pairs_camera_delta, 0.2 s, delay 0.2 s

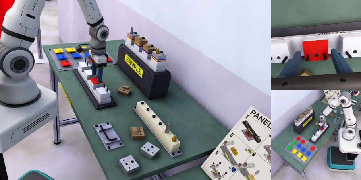R -187 -69 1194, -13 84 53, -46 -52 71, 62. Base. Camera 691, 13 -84 -53

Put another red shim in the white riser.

position x=-17 y=-53 z=-3 rotation rx=+0.2 ry=-0.3 rz=-0.3 grip=+3
